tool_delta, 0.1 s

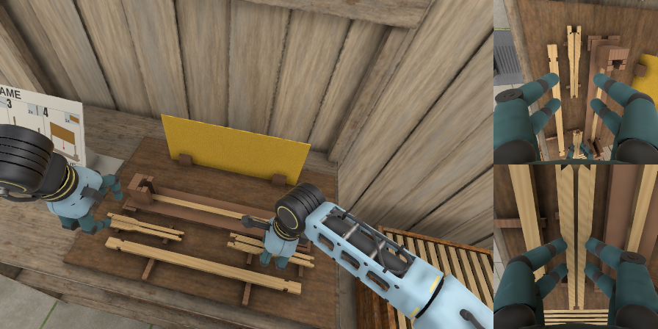R 104 608 225, -8 100 2, 21 0 98, 18, tips 19 -16 130, 19 17 131, -19 17 131, -19 -16 131. L -254 477 256, 5 97 25, 20 -26 95, 40, tips 19 28 131, 19 -28 131, -19 -28 131, -19 28 131. Base. Camera 679, 6 78 62, 100 -7 0

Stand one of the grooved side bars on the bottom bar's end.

R545511471501523500485t500518492i500470483m500470483r500530484 L500500500500500500501t500500500i500500500m500500500 B500500500
